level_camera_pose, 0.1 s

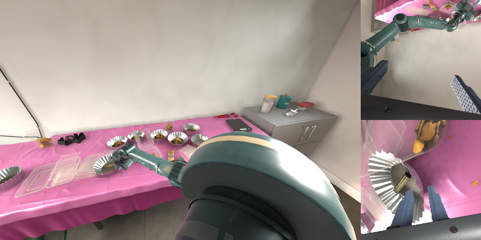R -371 593 489, -53 82 22, 76 58 -30, 25. L -322 209 -2, 49 27 83, -84 -11 54, 110. Camera 634, 0 49 87, 100 0 0
R407648372447582522576558470025 L420552250549527583416489554110

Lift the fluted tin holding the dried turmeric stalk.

R406650373447582523576558471025 L419552250
